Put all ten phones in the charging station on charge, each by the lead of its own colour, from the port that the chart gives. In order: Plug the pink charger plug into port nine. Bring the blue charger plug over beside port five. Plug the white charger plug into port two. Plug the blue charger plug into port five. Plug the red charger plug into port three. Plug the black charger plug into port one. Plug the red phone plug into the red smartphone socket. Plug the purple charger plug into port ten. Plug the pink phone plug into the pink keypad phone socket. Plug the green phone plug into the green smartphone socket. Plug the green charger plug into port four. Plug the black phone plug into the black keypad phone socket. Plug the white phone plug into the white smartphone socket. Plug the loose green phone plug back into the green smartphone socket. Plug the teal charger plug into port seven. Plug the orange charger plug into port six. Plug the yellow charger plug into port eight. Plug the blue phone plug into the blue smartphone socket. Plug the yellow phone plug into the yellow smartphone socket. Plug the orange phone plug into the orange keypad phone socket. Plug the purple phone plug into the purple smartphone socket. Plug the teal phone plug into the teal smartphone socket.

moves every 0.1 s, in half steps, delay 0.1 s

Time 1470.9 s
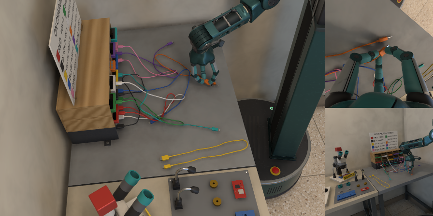C552 R526761481510598485506484401013t500491652i522513655m491505654e575684508

R524496424474492509500
R524496424473496509500
R521494425471500506500
R517492424470506504500
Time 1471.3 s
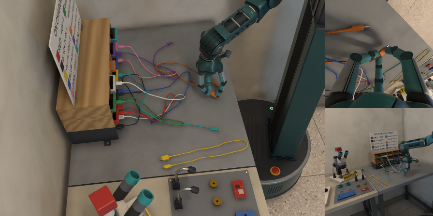C552 R531760465504595468513468406013t500491652i522513655m491505654e578684510

R511488424466512501500
R501482432465518500500
R477470462464534502500
R458462494462550504500
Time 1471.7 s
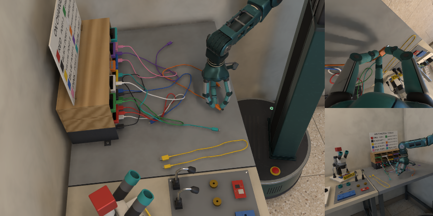C552 R532757449498584446504446416013t500491652i522513655m491505654e580684511

R450462521464558502500
R450468536467560499500
R451472542468560497500
R451474540468560497500
